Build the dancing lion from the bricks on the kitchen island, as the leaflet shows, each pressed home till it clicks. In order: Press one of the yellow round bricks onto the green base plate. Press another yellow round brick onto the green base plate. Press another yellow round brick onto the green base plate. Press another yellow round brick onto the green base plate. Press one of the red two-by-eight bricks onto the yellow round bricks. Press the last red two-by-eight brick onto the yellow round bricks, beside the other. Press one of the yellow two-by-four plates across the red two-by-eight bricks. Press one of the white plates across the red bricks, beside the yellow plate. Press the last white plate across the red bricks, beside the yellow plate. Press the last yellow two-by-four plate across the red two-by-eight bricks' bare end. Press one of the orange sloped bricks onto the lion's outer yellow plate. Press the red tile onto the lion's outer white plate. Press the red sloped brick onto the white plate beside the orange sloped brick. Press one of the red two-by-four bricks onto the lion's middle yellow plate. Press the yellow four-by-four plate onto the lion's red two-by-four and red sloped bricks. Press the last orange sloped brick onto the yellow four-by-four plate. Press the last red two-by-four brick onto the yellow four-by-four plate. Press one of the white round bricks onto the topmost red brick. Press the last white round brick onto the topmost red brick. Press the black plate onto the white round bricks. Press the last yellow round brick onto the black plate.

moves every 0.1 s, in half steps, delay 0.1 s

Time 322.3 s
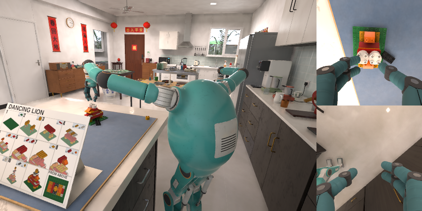C518 R652593650500600500587500550045t500468646i512530646m488531647e665534577 L387581532500600500587500451040t500529646i512472647m488472647e431537474

L500480500i500497500
L500482500m500499500
L501486502
L500490500
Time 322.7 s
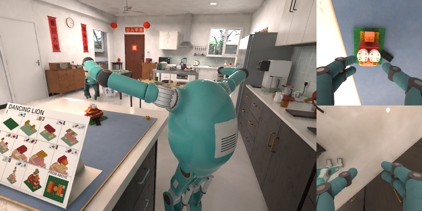C518 R653593650500600500587500550045t500468646i512530646m488531647e665534577 L387577532500600500587500451050t500534646i512467647m488467647e432535475

L500492500
hold
L498498501501500502500
hold
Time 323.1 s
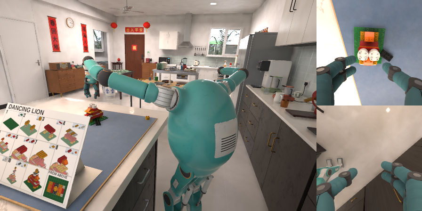C518 R652593650500600500587500550045t500468646i512530646m488531647e665534577 L387576532500600500587500451050t500534645i512467647m488467647e432534475

hold
L502502499500496500500t500502500i500498500m500498500
L503504497500490497500
L503508495500482497500
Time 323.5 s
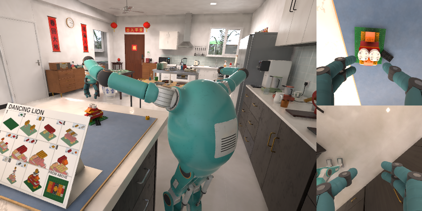C518 R652593650500600500587500550045t500468646i512530646m488531647e665534577 L387576532500600500588500453051t500535645i512467647m488466647e432535475

L505510493502476499500
L506512492502470499500
L508514491502466496500e497498479
L508514491502464496500
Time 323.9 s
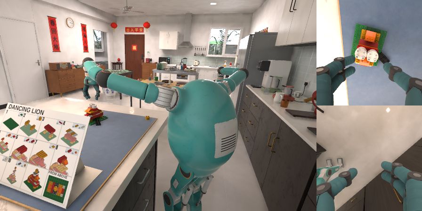C518 R653593650500600500587500550045t500468646i512530646m488531647e665534577 L388578531501600501596499472053t500536645i512466647m488465647e431535472

L509514489500462497500
L509514489500462497500
L506514489503462497500
L506514489503462497500
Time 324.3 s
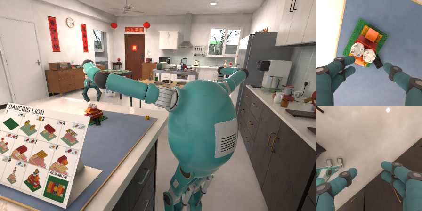C518 R653593650500600500587500550045t500468646i512530646m488531647e666534577 L390581529503600503600497500053t500536645i512466647m488465647e430535467

L508514491502462496500
L509514492502464496500
L508514491502464499500
L508516488502462499500
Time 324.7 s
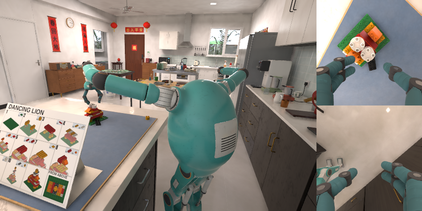C518 R652593650500600500587500550045t500468646i512530646m488531647e666534577 L392584527504600506596494528053t500536645i512466647m488465647e430536462

L508514488503462497500
L508514491504464499500
L508514491504464499500
L509514489503462497500
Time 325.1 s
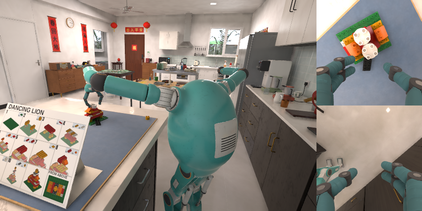C518 R652593650500600500587500550045t500468646i512530646m488531647e666534577 L393588524503600509584492553053t500536645i512466647m488465647e430537456

L509514489502462499500
L508516491503462500500
L508514491504462499500
L509514489504462499500
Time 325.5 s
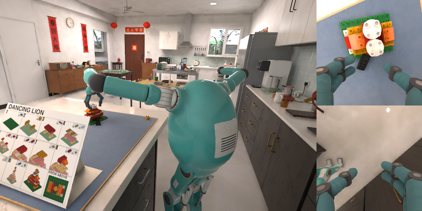C518 R652593650500600500587500550045t500468646i512530646m488531647e665534577 L395591522501599512565490575053t500536645i512466647m488465647e430537450

L509514489503462500500
L508514491503464500500
L508514491503464500500
L509514489503464500500
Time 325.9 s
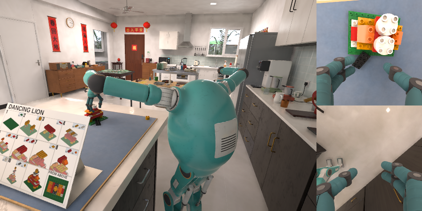C518 R653593650500600500587500550045t500468646i512530646m488531647e665534577 L397594520498599515542488590053t500536645i512466647m488465647e431536445

L509514489503464500500
L508514491503462500500
L508514491504462502500
L509516489503462503500
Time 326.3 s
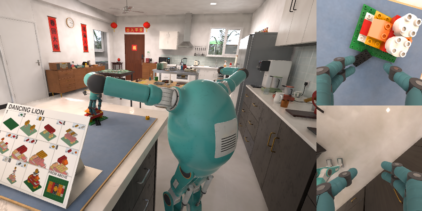C518 R653593650500600500587500550045t500468646i512530646m488531647e665534577 L399597518493599516515486598053t500536645i512466647m488465647e432536441

L509516489503462503500
L509514492503462500500
L508514491503462500500
L508514491503462503500e503490492
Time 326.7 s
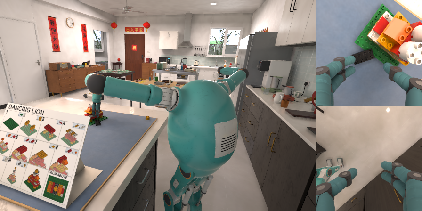C518 R653593650500600500587500550045t500468646i512530646m488531647e665534577 L401600516487598515487483598053t500536645i512466647m488465647e433536437

L508514491503464503500
L509510492503468503500
L509514492501472502500
L505508496501480502500
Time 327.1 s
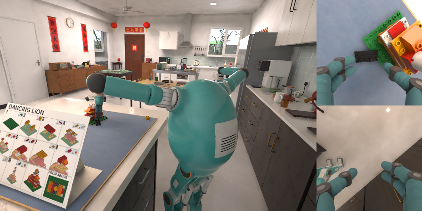C518 R653593650500600500587500550045t500468646i512530646m488531647e665534577 L402603514482597513463481591053t500536645i512466647m488465647e434534436

L502504496502488499500
hold
L500500500500498500500
hold
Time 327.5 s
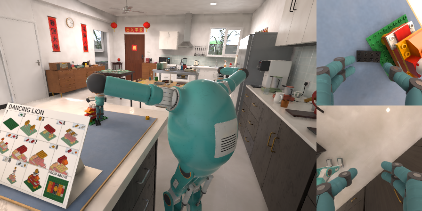C518 R652593650500600500587500550045t500468646i512530646m488531647e666534577 L403604513481597512456480587053t500536645i512466647m488465647e434534435

hold
L500506500
L498514501
L496526501497502500500
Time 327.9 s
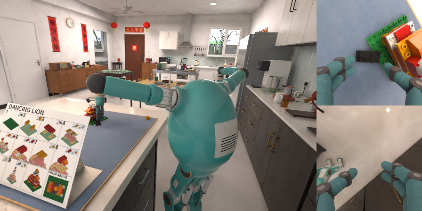C518 R653593650500600500587500550045t500468646i512530646m488531647e665534577 L403605513481597512455480587053t500536645i512466647m488465647e434535435

L494534502
L495534504
L494528502t500496500i500504500m500504500
L496518501t500495500i500505500m500505500
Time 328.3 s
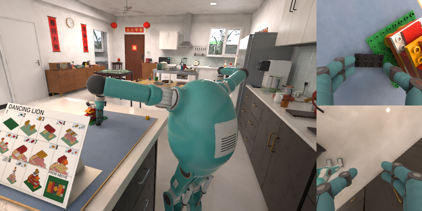C518 R652593650500600500587500550045t500468646i512530646m488531647e665534577 L402612514481598511456482588053t500536645i512466647m488465647e433537437

L498510501t500495500i500505500m500505500
Lt500495500i500505500m500505500
Lt500495500i500505500m500500499
Lt500495500i500505500
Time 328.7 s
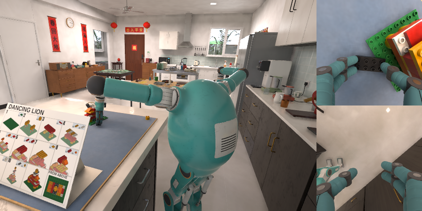C518 R653593650500600500587500550045t500468646i512530646m488531647e666534577 L401613514481598511456481588043t500530646i512471647m488469647e432537438

Lt500495500i500505500m500499500
Lt500499500i500506500
Lt500496499i500504499m500503500
Lt500489497i500509497m500508499
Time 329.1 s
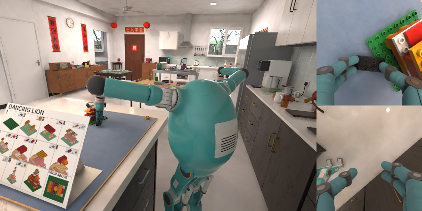C518 R653593650500600500587500550045t500468646i512530646m488531647e665534577 L401613514481598511456481588040t500527646i512473648m488468647e432537438

Lt500483494i500514495m500513497
Lt500482493i500515495m500513497
Lt500482494
hold
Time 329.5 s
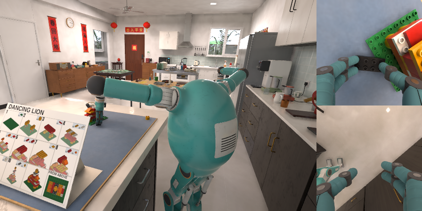C518 R653593650500600500587500550045t500468646i512530646m488531647e665534577 L401613514481598511456481588038t500527645i512472647m488471646e432537438

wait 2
L500500500
L502496499
L503490500
L504486499
L503482497
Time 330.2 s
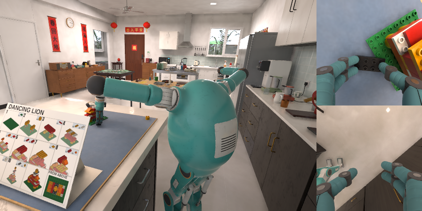C518 R652593650500600500587500550045t500468646i512530646m488531647e666534577 L401612514481598511456481588038t500527645i512472647m488471646e433537438

L503480497
L502482499
L502488499
hold
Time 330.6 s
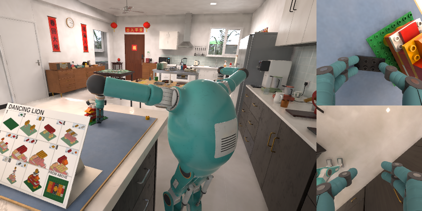C518 R653593650500600500587500550045t500468646i512530646m488531647e666534577 L402609514481598511456481588038t500527645i512472647m488471646e433536437

hold
L500500500
hold
L500498500
L498492501
L498482501500496500500
